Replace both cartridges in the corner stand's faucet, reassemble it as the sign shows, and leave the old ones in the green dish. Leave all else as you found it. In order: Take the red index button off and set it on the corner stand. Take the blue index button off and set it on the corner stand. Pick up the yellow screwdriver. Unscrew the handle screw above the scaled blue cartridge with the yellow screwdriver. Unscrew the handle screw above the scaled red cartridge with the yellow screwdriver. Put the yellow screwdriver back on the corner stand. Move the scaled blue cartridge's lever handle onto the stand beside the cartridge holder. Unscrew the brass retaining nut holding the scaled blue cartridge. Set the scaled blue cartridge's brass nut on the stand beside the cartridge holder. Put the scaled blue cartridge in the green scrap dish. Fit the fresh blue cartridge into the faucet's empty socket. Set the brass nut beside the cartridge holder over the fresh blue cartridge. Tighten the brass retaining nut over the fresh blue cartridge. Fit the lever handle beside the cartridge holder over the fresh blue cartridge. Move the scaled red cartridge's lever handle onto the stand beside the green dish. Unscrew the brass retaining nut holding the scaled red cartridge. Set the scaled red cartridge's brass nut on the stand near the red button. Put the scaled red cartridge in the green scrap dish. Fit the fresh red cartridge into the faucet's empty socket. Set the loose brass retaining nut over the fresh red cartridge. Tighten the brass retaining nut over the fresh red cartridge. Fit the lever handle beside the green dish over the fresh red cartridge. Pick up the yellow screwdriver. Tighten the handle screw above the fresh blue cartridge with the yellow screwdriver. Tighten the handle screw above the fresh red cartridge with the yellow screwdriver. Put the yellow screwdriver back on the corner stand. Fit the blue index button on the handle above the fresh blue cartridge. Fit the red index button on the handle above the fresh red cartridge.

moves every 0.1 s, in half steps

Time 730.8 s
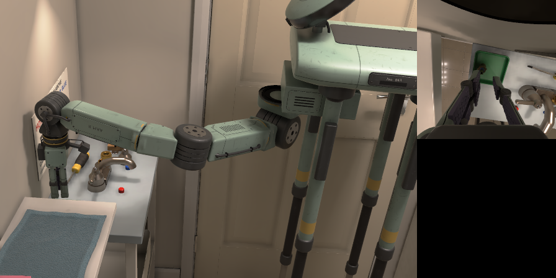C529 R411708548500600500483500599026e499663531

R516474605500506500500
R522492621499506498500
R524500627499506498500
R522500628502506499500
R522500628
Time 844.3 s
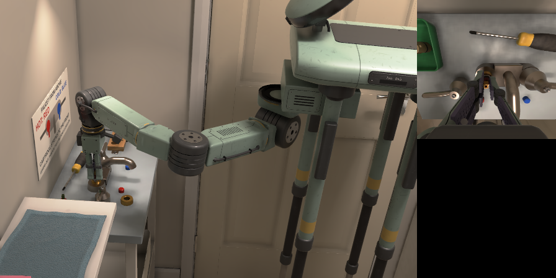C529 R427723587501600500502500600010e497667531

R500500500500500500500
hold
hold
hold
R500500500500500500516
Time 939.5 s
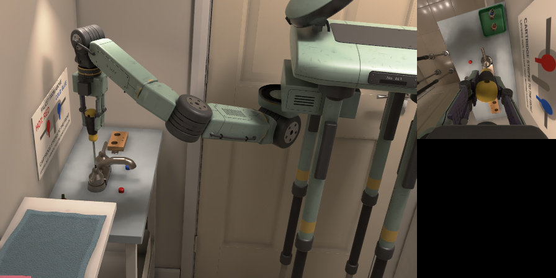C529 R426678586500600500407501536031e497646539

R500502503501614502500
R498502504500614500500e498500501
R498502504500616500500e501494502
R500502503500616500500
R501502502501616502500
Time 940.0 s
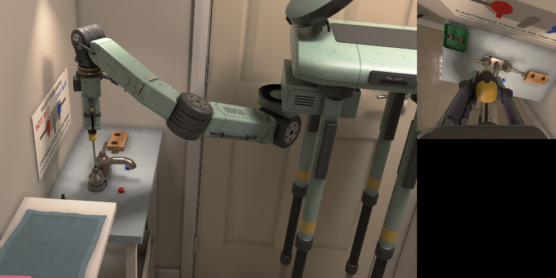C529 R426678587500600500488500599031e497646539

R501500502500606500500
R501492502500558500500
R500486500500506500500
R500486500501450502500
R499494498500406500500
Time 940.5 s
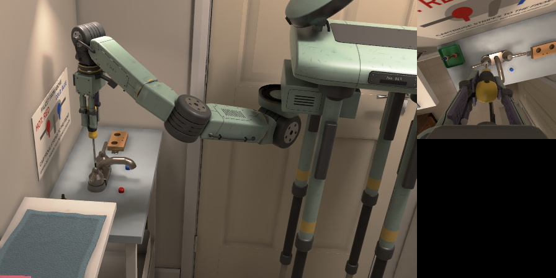C529 R426676587500600500520500598031e496647539

R499498498500388500500
R497500497500386500500
R500500497500386500500
R502500496500386500500e516472500
R502498496501388502500e512480498
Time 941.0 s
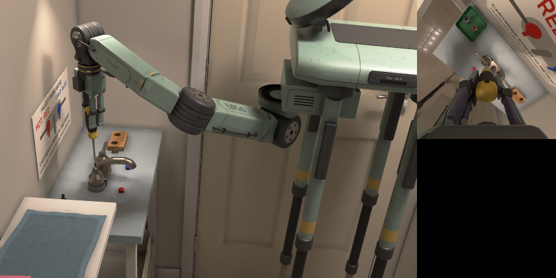C529 R426676587500600500423500564031e499641540

R500498497501388502500
R502500499500386500500
R504500499500384500500
R503500500500388500500
R502500499502388499500e503496500
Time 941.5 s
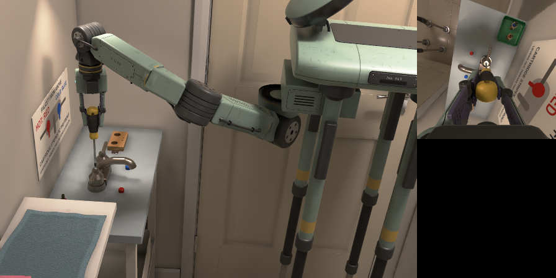C529 R427676586500600500407500463031e502635540

R502500499500386500500e503500497
R503500500500384500500e502502496
R504498502500386500500e502500499
R503500503500388500500e503498500
R501500502500384500500e500500500
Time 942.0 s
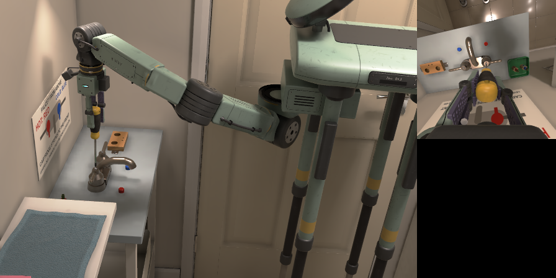C529 R427676586500600500489500401031e502636540

R501500502500388500500
R500500503500388500500e497502500
R501500504500386500500
R501500504500384500500e500496503
R500500503500392500500e493512498
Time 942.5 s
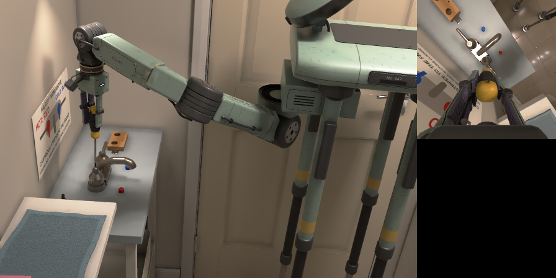C529 R428676587500600500582500443031e503635540

R498508501500436500500
R499514498500478500500e495516494
R500508500500496500500
hold
hold
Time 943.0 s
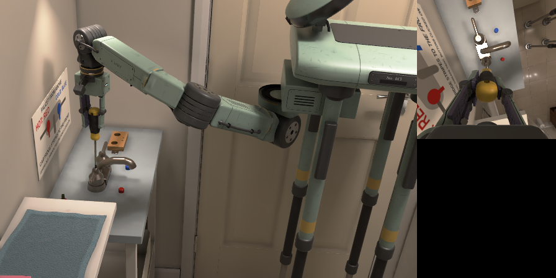C529 R427678587500600500595500469031e501638539

R500504500
R500506500500508500500
R502506499502548499500
R500506497502592499500
R500506497500614500500
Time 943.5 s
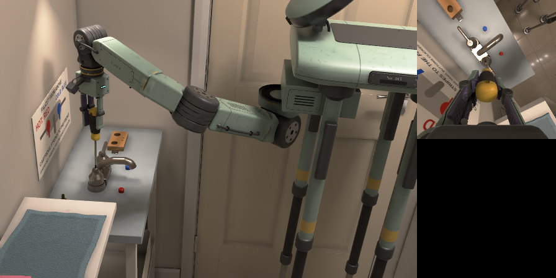C529 R428678587500600500571500430031e500640539

R500506497500616500500
R499506496500614500500
R497506497502618499500
R497506497500616500500
R499506498500618500500e499504498
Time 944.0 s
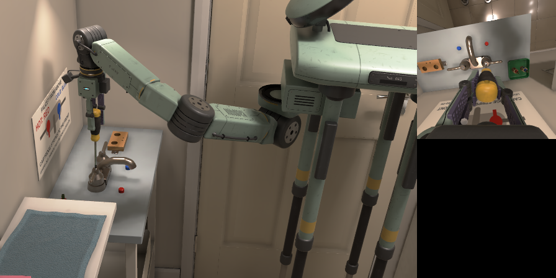C529 R427678586500600500471500404031e498646538

R496506498500616500500
R496506498500616500500
R497506500500616500500e503494500
R497506500500614500500
R496506501500618500500
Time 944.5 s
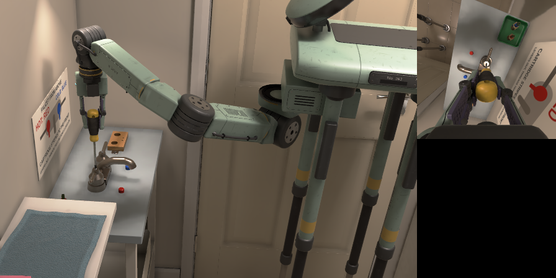C529 R427678586500600500402500481031e498646538

R496506501500616500500e498498501
R497506503500616500500
R497506503500618500500
R498506504500618500500e503496500
R498506501500616500500
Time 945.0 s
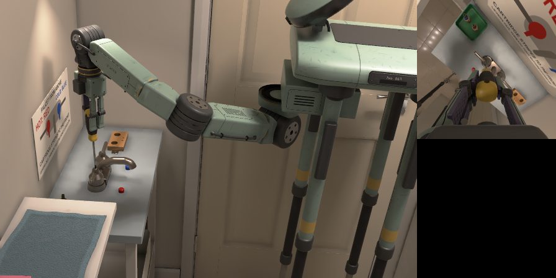C529 R426678587500600500438500579031e497646539

R500506503501618502500e497506497
R500506503500616500500
R500506503500616500500e502498499
R501504502502606499500
R501498502502560499500
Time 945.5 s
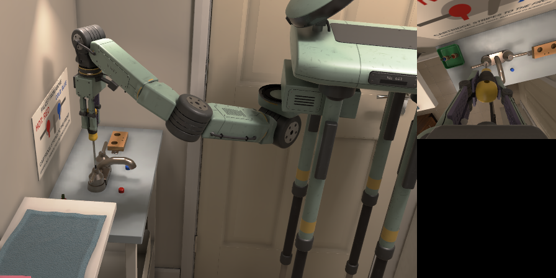C529 R426678587500600500533500594031e497647539

R500490500500506500500
R500488500500450500500e508480503
R499492498500408500500e510474502
R497498497500392500500e511476501
R497500497501388502500
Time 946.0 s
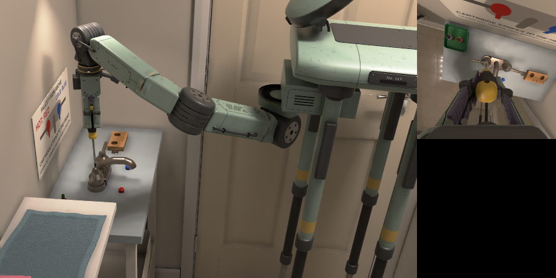C529 R426676587500600500468500595031e498642540

R500500497500388500500e509488498
R502498496500386500500
R502500499500386500500
R502500499500384500500
R502500499500386500500
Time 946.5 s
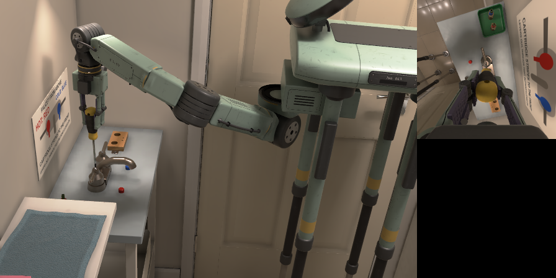C529 R426676586500600500401500516031e501637540

R503500497500386500500e506496498
R503498497500388500500
R503500497500384500500e502502496
R503498500500388500500e499504496
R501502502500386500500e502500499
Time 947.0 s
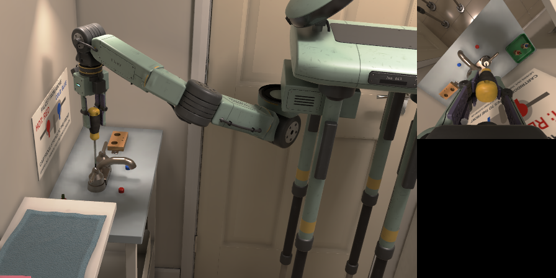C529 R427676586500600500438500421031e502636540

R501500502500384500500e502500499
R503500503500384500500
R503500503500388500500e499502498
R503500503500386500500
R500500503500388500500e501496502
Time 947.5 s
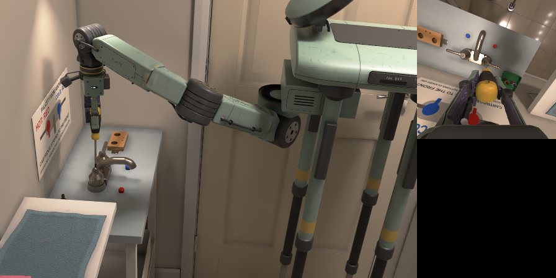C529 R427677587500600500542500409031e502635540

R500498503500386500500e496504501
R500500503500388500500e496506501
R500502503500394500500
R501508502500436500500
R500512500500478500500
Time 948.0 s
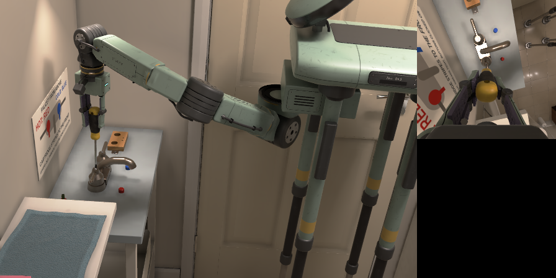C529 R428678587499600500595500469031e503635540

R499510498502496499500
hold
hold
R500506500500548500500
R502506499500598500500
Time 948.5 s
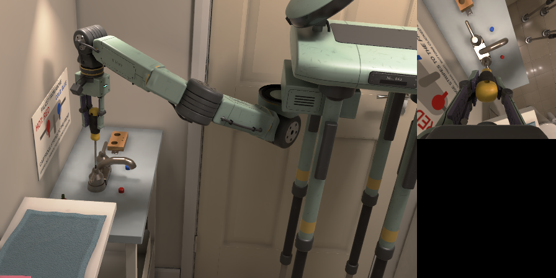C529 R428678587500600500585500447031e502636540

R500506497500616500500
R500506497502616499500
R499506496502614499500
R497506497500618500500
R497506497500618500500
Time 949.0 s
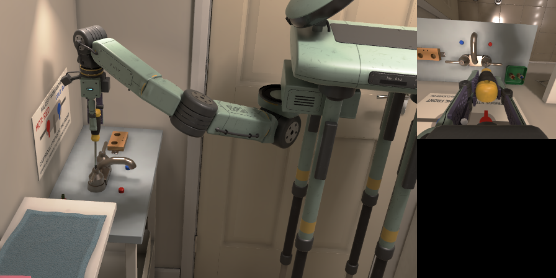C529 R428678586500600500492500400031e499643538

R497506497500616500500
R496506498500614500500
R496506498500618500500e497506500
R496506498500618500500
R497506500500616500500
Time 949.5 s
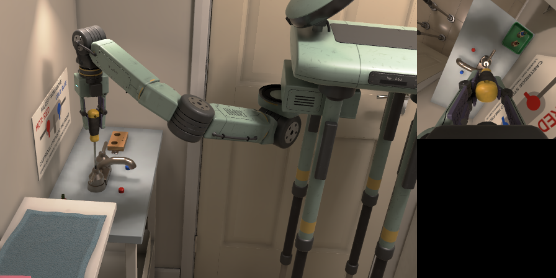C529 R427678586500600500408500461031e498646538

R496506501500616500500e500496500
R496506501500614500500
R497506503500618500500
R497506503500618500500e501496502
R497506503502620499500
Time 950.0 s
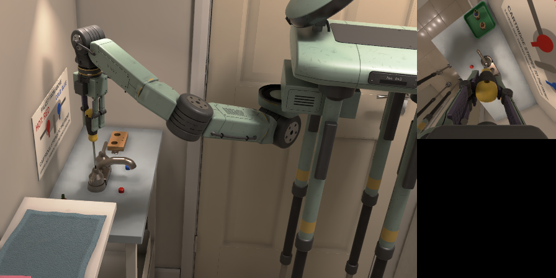C529 R426678587500600500422500563031e497646539

R498506501500616500500
R500506503500618500500e502498499
R500506503502616499500e506492498
R500506503502616499500
R501504502500608500500
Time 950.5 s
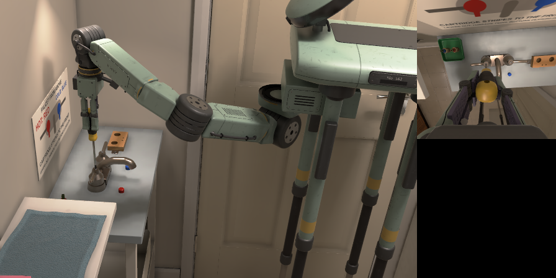C529 R426678587500600500519500598031e497646539

R501496502502562499500
R500490500502508499500
R500488500500454500500
R499494498500414500500
R497498497500400500500
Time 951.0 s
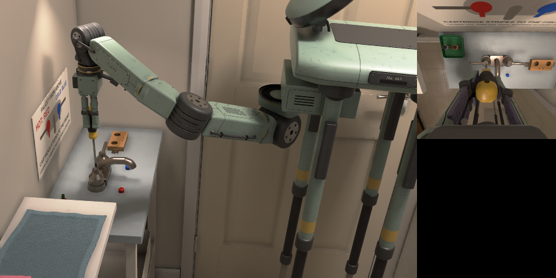C529 R426676587500600500492500600031e497645540

R499500496500396500500
R500500497500396500500
R500500497500398500500
R500500497500398500500
R502500499500394500500
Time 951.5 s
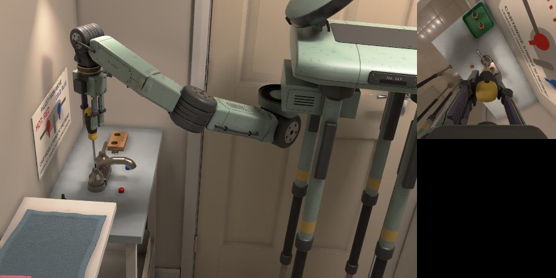C529 R426677586500600500412500548031e499641540

R502500499500394500500
R503500497500396500500
R503500497500396500500
R502500499500396500500e504494499
R503498500500396500500e500504497
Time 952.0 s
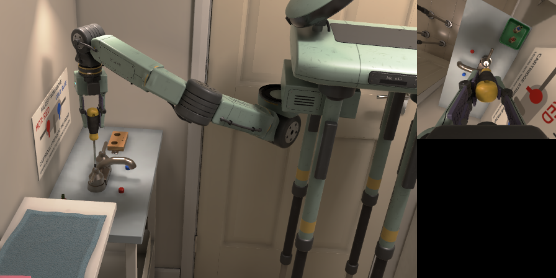C529 R427677586500600501412500452031e502636540

R503500500500394500500e502500499
R503500500500398500500e497504497
R504500502500404500500
R501508502499440498500
R500512500
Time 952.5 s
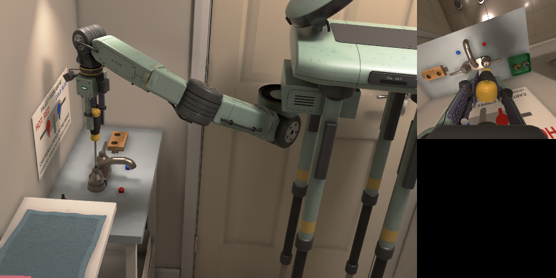C529 R427678586500600500469500405031e502636540

R500510500500498500500
hold
hold
hold
R497506500500544500500
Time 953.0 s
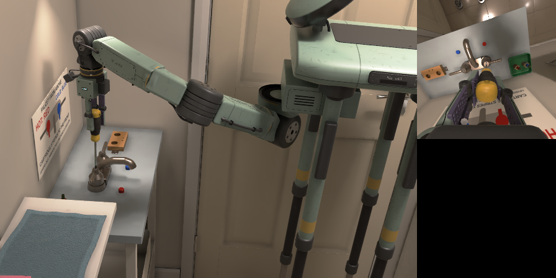C529 R427678586500600500465500406030e503636539

R497506500500590500500
R496506498500606500500
R496506498500608500500
R497506500500608500500
R497506500500610500500
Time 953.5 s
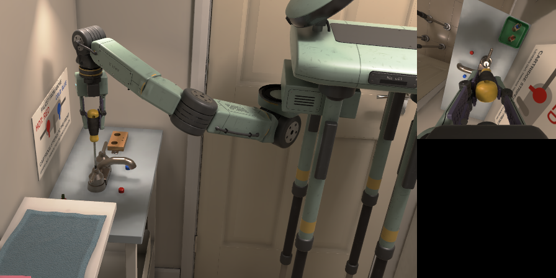C529 R427678586500600500403500477030e499642539

R496506501500608500500
R496506501502608499500
R497506503500610500500
R497506503500610500500e500502500
R498506501500610500500
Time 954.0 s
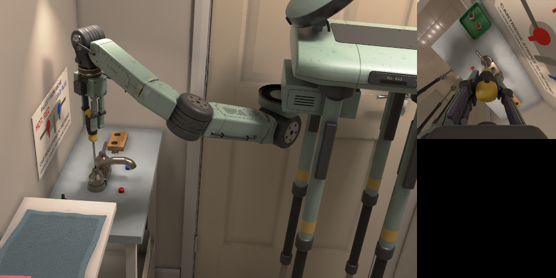C529 R426678587500600500429500570030e497646539

R498506501502606499500
R500506503502610499500e502500499
R500506503500610500500e506490498
R503506503500610500500
R501504502502598499500
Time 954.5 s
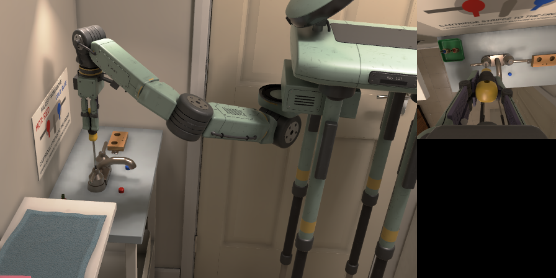C529 R426678587500600499521501598030e497646539

R500496500502558499500
R500490500502506499500
R500488500500450500500
R499494498500408500500
R497498497500390500500
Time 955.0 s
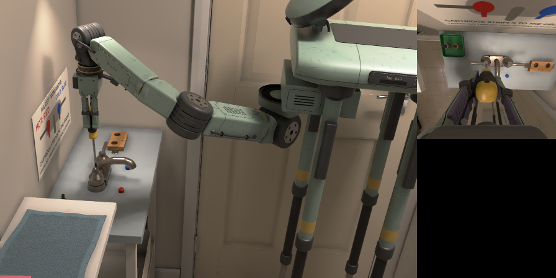C529 R426676587500600500489500599030e497645540

R499500496500388500500
R500500497500386500500
R500498497500386500500
R500498497500386500500
R502500499500390500500
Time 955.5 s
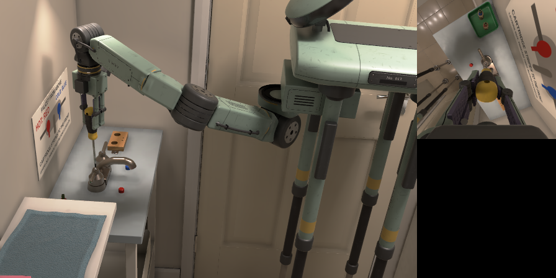C529 R426676586500600500407500537030e500639540

R503500497500386500500
R503500497500386500500
R503500497500386500500e503498497
R503500500500386500500
R503502500500388500500e503496500
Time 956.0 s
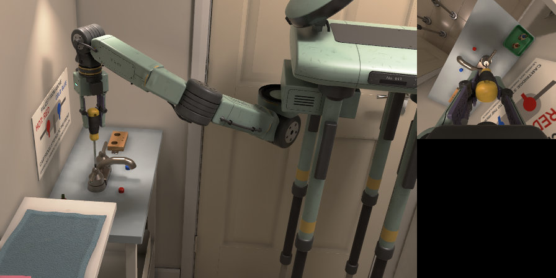C529 R427677586500600500423500436030e502636540

R504498502500386500500e499504498
R503500503500384500500e497506497
R501500502500386500500e500498500
R501500502500388500500e499502498
R503500503500388500500
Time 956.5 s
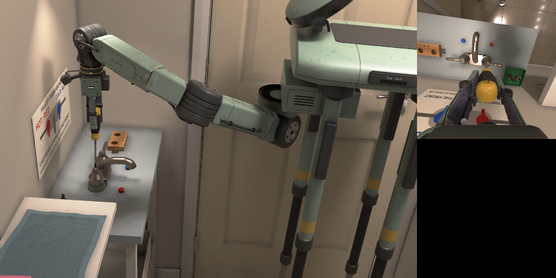C529 R428677587500600500521501402030e502636539

R500500503499386498500e498502501
R500498503500386500500
R500500503500388500500e496508498
R500500503500394500500
R498508501500432500500
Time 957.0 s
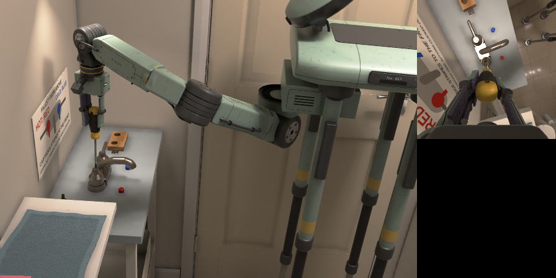C529 R427677587500600500594500465030e502636540

R500512500500478500500
R500510500
hold
hold
R500506500500528500500
R502508499500556500500
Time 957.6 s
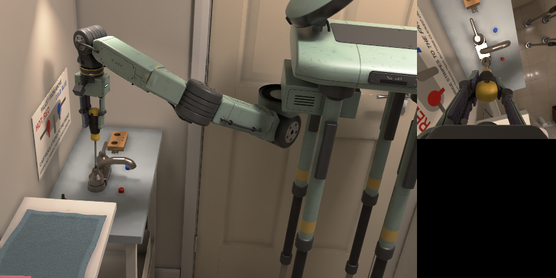C529 R428678587500600500592500462030e502636540

R500508497502566499500
R500508497502568499500
R499508498500568500500
R499508498500570500500
R499508498500570500500
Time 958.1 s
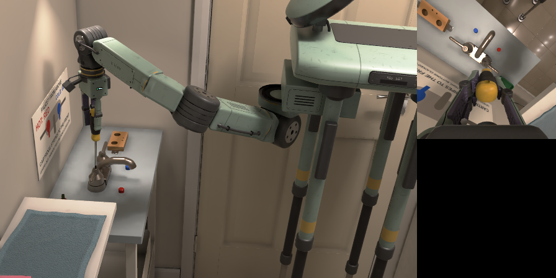C529 R428678587500600500553500415030e500640538

R499508498500568500500
R499508498500568500500
R497508497500568500500
R497508497502568499500e490524495
R497508497502568499500e492524497
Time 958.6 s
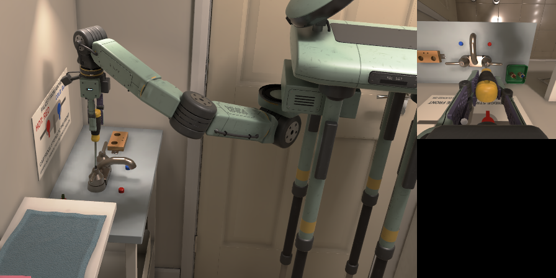C529 R428678586500600500493500400030e499645538

R499508498500570500500e492520497
R499508498500568500500e496512498
R497508500500568500500e503492500
R497508500500568500500e503492500
R497508500500568500500
